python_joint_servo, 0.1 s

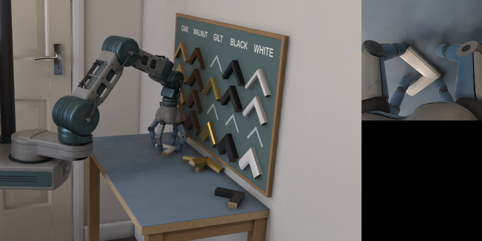R joints 24 -68 35 87 -3 58 77, 523 240 21, -3 1 -100, 85 -52 -3, 86, tips 0 -52 158, 48 0 157, 0 53 158, -47 0 157. Torso joints 461. Base. Camera 406 -1628 641, 9 96 -27, 100 -7 5
arm.servo_j([0.424, -1.178, 0.616, 1.521, -0.052, 1.016, 1.347])
arm.gripper.move(0.086)
arm.move_thumb(0.000, -0.052, 0.158)
arm.move_index(0.048, 0.000, 0.157)
arm.move_middle(0.000, 0.053, 0.158)
arm.move_ring(-0.047, 0.000, 0.157)
torso.move(0.461)
base.move(0.000, 0.000, 0.000)

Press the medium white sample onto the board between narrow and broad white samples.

arm.servo_j([0.424, -1.178, 0.615, 1.521, -0.052, 1.017, 1.347])
arm.gripper.move(0.070)
arm.move_thumb(0.000, -0.040, 0.155)
arm.move_index(0.035, 0.000, 0.154)
arm.move_middle(0.000, 0.035, 0.154)
arm.move_ring(-0.035, 0.000, 0.154)
